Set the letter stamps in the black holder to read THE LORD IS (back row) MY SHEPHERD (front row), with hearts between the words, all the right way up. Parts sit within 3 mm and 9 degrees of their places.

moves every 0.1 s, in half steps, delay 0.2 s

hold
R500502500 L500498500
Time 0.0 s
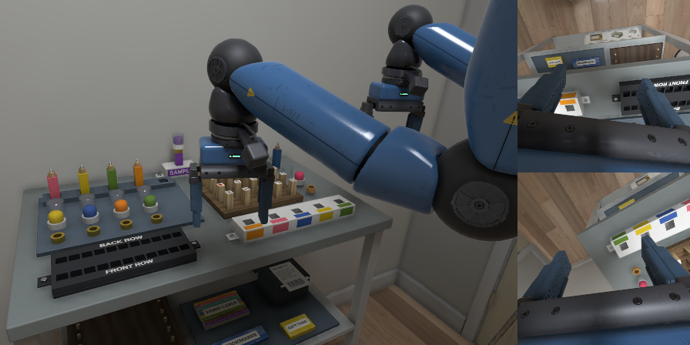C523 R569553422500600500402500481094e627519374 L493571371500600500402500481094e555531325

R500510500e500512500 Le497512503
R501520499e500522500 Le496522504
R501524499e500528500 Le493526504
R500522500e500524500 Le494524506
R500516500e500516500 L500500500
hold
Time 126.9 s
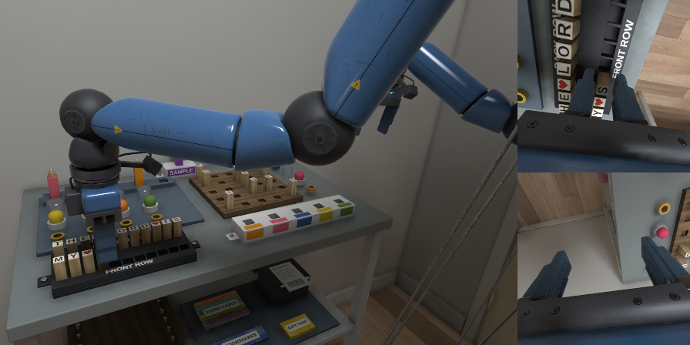C523 R578559477487598512413494451094e640535422 L442589373499600500548500412027e522529363

L559478578499536498500
L571492592499552498500
L573498595500564500500
L573500595502570499500
L572500594502570499500
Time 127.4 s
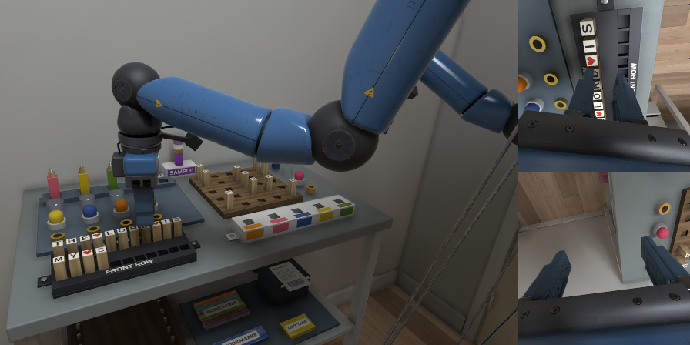C523 R578559477487598512413494451094e640535422 L456582391500600499517499401027e531532366

L572500594500570500500
L573500595499572498500
L569500593501570497500
L564502587502568499500
L554504571502564499500
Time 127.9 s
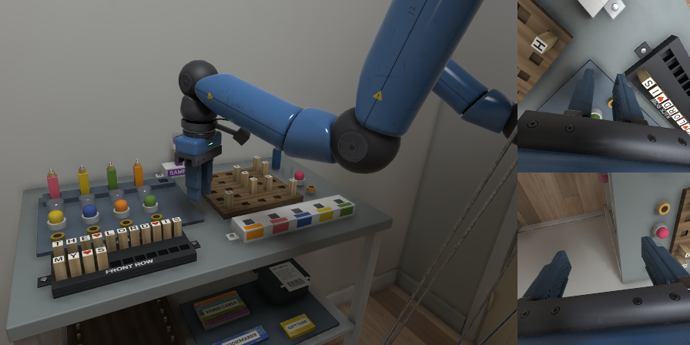C523 R578559477487598512413494451094e640535422 L476582417500600499452499412027e540534370

L541506555502554499500
L524510535500538500500
L513512516500522500500
L505508506502510499500
hold
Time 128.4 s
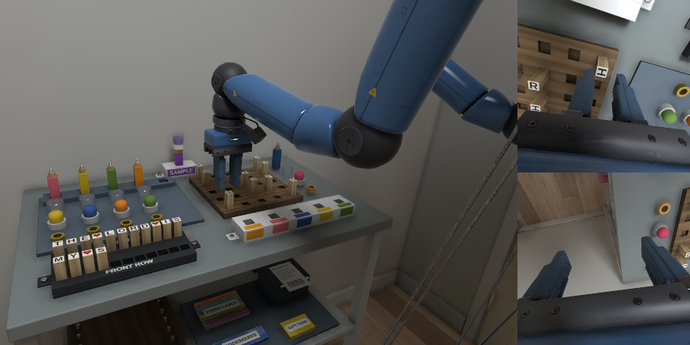C523 R578559477487598512413494451094e640535422 L487584432499600499416499445027e542533375

hold
hold
L500508500
L500518500
L499526498
L499530498
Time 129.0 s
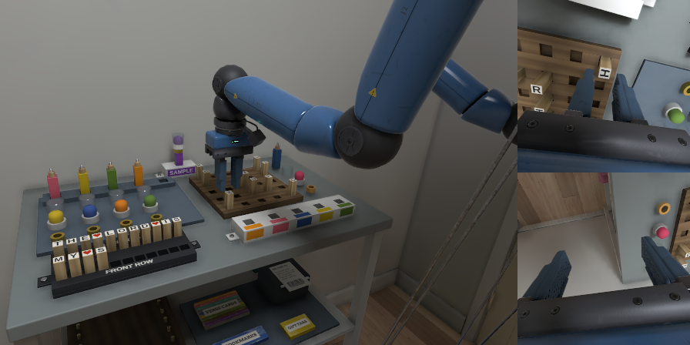C523 R578559477487598512413494451094e640535422 L488585433500600500415500447027e542533375

L502524499
L500514500500500500473
L500506500
hold
hold
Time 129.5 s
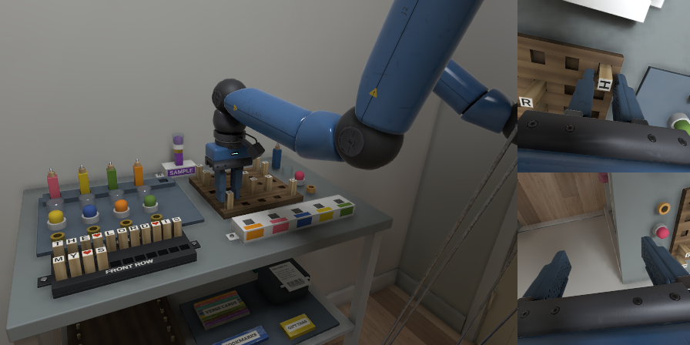C523 R578559477487598512413494451094e640535422 L488592433500600500415500447027e543534374

hold
hold
L500498500
L500488500
L500476500500502500500
L497454495500508500500
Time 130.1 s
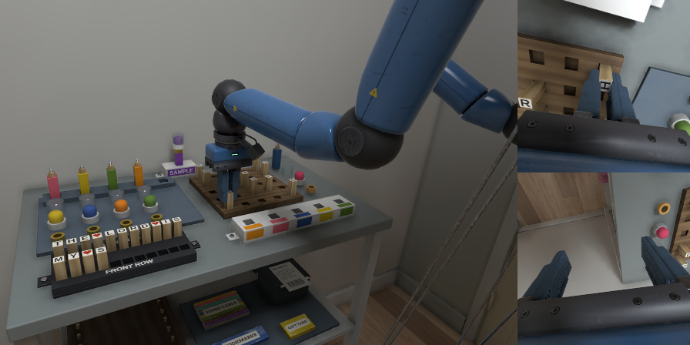C523 R578559477487598512413494451094e640535422 L488592433500600500415500447014e543534374

L491438487500518500500
L470442459500536500500
L451458429498556501500
L436478409498570501500
L431492403500576500500
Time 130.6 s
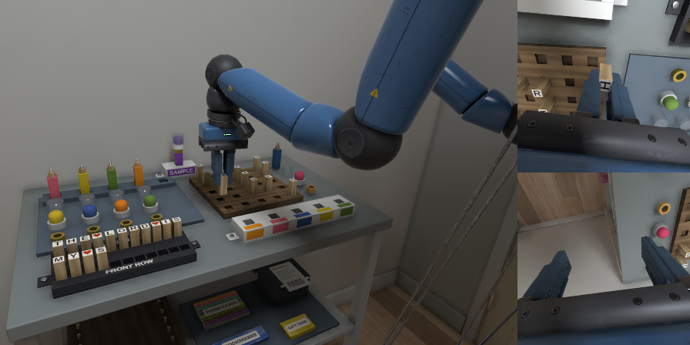C523 R578559477487598512413494451094e640535422 L483579426500600500406500466014e542534374

L431498398500580500500
L431500398498582501500
L429500399496582502500
L429502399499582503500
L433506402499576503500
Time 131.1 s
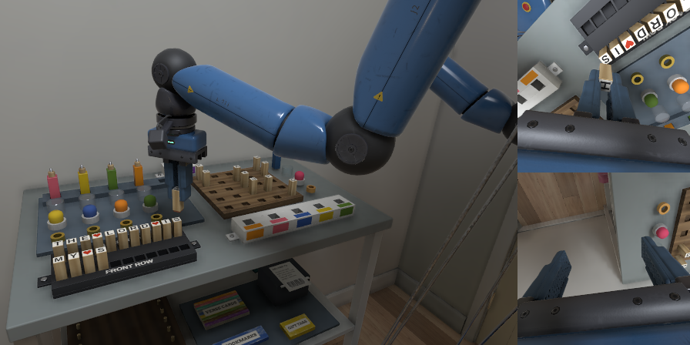C523 R578559477487598512413494451094e640535422 L465577399500600500408500538014e537533368

L439514410498568501500
L453530434498554501500
L471544461498536501500
L485540483498520501500
L496528496
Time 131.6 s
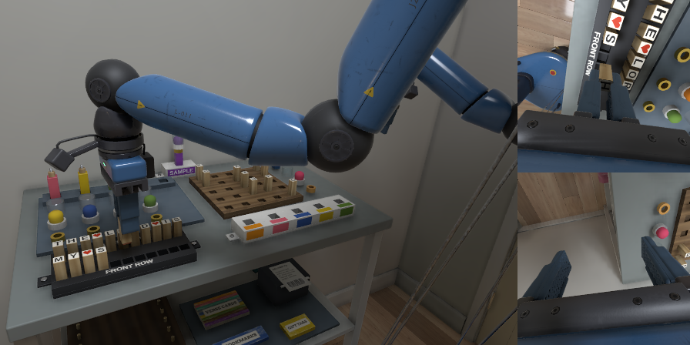C523 R578559477487598512413494451094e640535422 L449582377500600500447500585014e528531364

L499514498
hold
hold
hold
L497502499
L494504496
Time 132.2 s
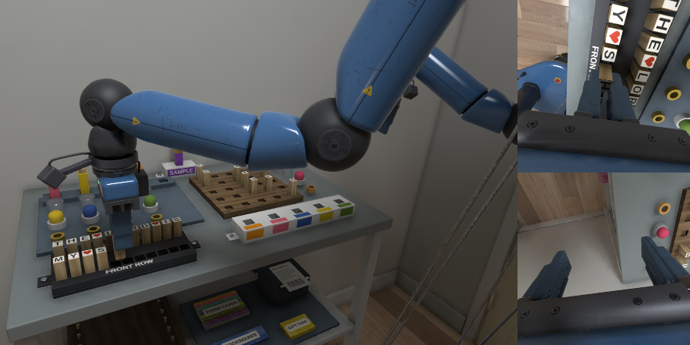C523 R578559477487598512413494451094e640535422 L448587375500600500451500587014e527531363

L491506496
L492506497
L495508498
L497508499
L500510500
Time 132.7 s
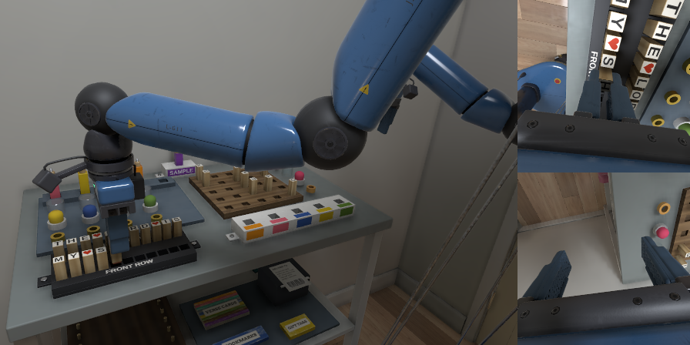C523 R578559477487598512413494451094e640535422 L446588375500600500451501587014e525530363

L502510499
L502510499
L500510500
L500508500
L500504500500500500513
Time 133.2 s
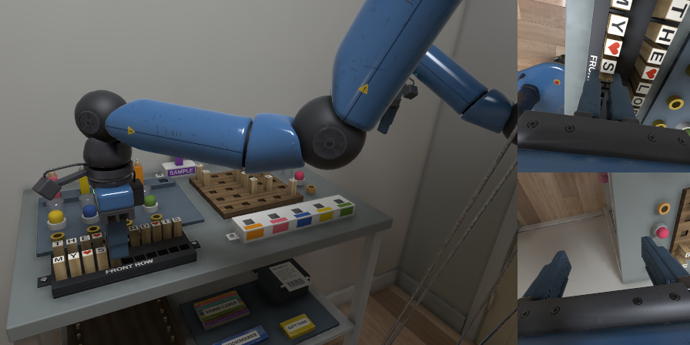C523 R578559477487598512413494451094e640535422 L446591375500600500451500587014e525530363

L500502500
L500502500
hold
hold
hold
